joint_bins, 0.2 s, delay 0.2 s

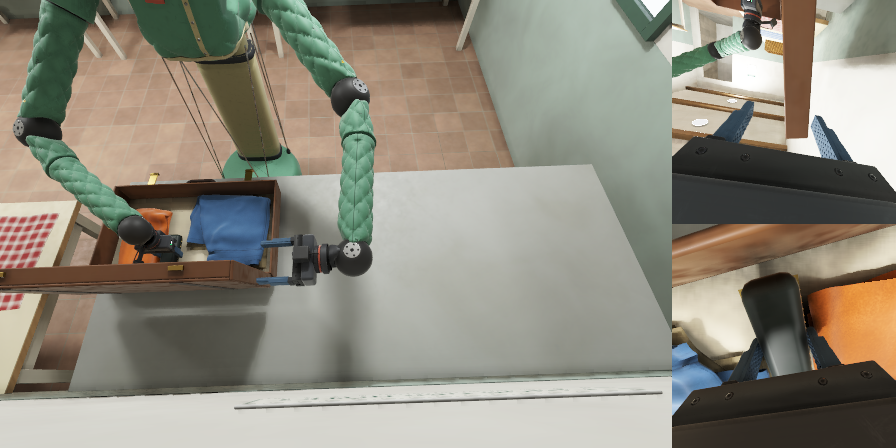R joints 54 28 -73 83 59 -84 50, 825 -97 846, 0 0 -100, 1 -100 0, 60. L joints 62 38 -49 52 144 -85 90, 986 334 1198, -1 -100 -10, 100 -1 5, 81. Torso joints 857. Base. Camera 1229 510 1894, -44 -1 -90, 2 100 -2

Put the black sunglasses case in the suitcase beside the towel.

127 128 128 127 127 129 128 115 127 121 139 119 125 124 145 187 127 128 128 128
